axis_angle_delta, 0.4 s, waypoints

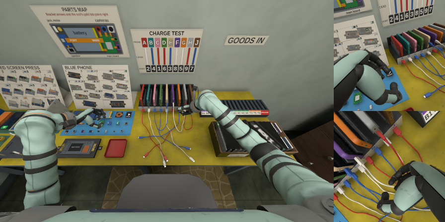R 493 -65 931, 14 89 -43, 19 -45 -87, 10, tips 15 23 91, 15 56 91, 5 36 62. L 378 285 1012, 3 -57 -82, -100 -4 0, 14, tips 14 -21 91, 14 -58 91, 6 -37 62. Base. Head 0 49. Camera 98 0 1442, 62 0 -79, 0 -100 0

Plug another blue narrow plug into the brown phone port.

right position: -3.4 5.9 0.0; rotation: -0.51 -0.45 0.73 24.8; gripper: 1.0; thumb: 0.0 0.0 0.0; index: 0.0 0.0 0.0; middle: 0.0 0.0 0.0
left position: 0.0 0.0 0.0; gripper: 1.5; thumb: 0.0 0.0 0.0; index: 0.0 0.0 0.0; middle: 0.0 0.0 0.0
base: 0.0 0.0 0.0
